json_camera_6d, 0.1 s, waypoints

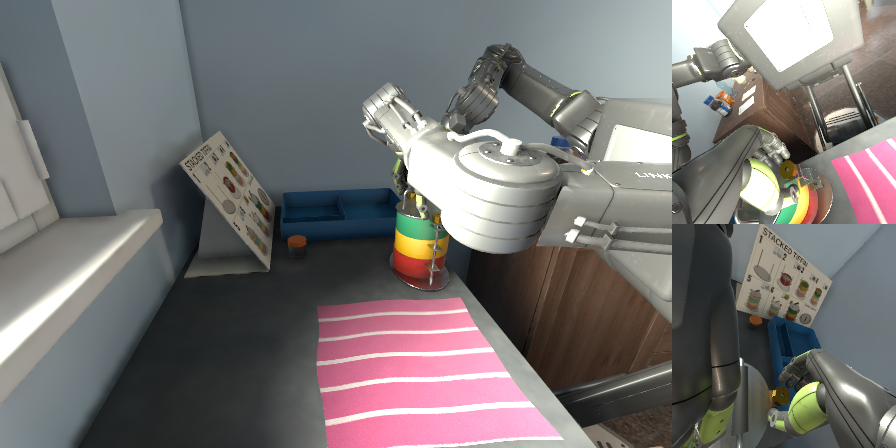R 182 -80 779, 0 91 42, -90 -19 40, 38, tips 15 20 125, 21 73 125, 4 73 125, -13 73 121, -27 75 109. L 198 -23 642, 4 91 42, -97 14 -20, 38, tips 15 -21 124, 21 -73 125, 4 -73 125, -13 -74 122, -28 -75 109. Base. Camera 420, -1 -91 -41
{"right": {"position": [0.182, -0.080, 0.779], "rotation": [-0.444, 0.377, -0.813, -0.896, -0.192, 0.401], "gripper": 0.038, "thumb": [0.015, 0.020, 0.125], "index": [0.021, 0.073, 0.125], "middle": [0.004, 0.073, 0.125], "ring": [-0.013, 0.073, 0.121], "little": [-0.027, 0.075, 0.109]}, "left": {"position": [0.198, -0.023, 0.642], "rotation": [0.239, 0.396, -0.887, -0.970, 0.137, -0.200], "gripper": 0.038, "thumb": [0.015, -0.021, 0.124], "index": [0.021, -0.073, 0.125], "middle": [0.004, -0.073, 0.125], "ring": [-0.013, -0.074, 0.122], "little": [-0.028, -0.075, 0.109]}, "base": [0.000, 0.000, 0.000]}

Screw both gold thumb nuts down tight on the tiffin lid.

{"right": {"position": [0.182, -0.083, 0.777], "rotation": [-0.206, 0.405, -0.891, -0.979, -0.094, 0.183], "gripper": 0.037, "thumb": [0.015, 0.020, 0.125], "index": [0.020, 0.073, 0.125], "middle": [0.004, 0.073, 0.125], "ring": [-0.013, 0.074, 0.121], "little": [-0.027, 0.076, 0.109]}, "left": {"position": [0.200, -0.027, 0.641], "rotation": [0.474, 0.353, -0.806, -0.879, 0.234, -0.415], "gripper": 0.038, "thumb": [0.014, -0.020, 0.124], "index": [0.021, -0.073, 0.125], "middle": [0.004, -0.074, 0.125], "ring": [-0.013, -0.074, 0.122], "little": [-0.028, -0.075, 0.109]}, "base": [0.000, 0.000, 0.000]}
